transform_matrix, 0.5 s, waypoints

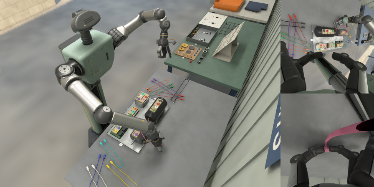R 666 -97 0, 15 23 -96, -70 71 6, 8, tips 0 -15 129, 23 104 128, 0 11 130, -23 98 133. L 424 330 414, 23 -52 -82, -7 -85 52, 22, tips 0 21 129, 23 -103 129, 0 -19 130, -23 -100 132. Base. Camera 905 -640 1247, -38 54 -75, 84 55 -4
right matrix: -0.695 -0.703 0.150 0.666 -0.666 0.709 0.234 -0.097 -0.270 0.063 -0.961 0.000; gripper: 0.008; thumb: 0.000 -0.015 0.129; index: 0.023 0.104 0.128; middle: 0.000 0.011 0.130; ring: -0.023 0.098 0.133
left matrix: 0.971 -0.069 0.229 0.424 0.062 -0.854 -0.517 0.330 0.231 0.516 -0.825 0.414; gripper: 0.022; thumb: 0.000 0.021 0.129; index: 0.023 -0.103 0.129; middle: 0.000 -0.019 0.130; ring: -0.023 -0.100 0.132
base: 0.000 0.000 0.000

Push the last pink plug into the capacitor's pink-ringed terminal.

right matrix: -0.685 -0.709 0.166 0.663 -0.675 0.704 0.221 -0.097 -0.273 0.039 -0.961 -0.004; gripper: 0.000; thumb: 0.000 -0.013 0.127; index: 0.023 0.092 0.139; middle: 0.000 0.006 0.128; ring: -0.023 0.090 0.140
left matrix: 0.971 -0.068 0.229 0.424 0.061 -0.854 -0.516 0.330 0.231 0.515 -0.826 0.414; index: 0.023 -0.102 0.129; middle: 0.000 -0.018 0.131; ring: -0.023 -0.103 0.128
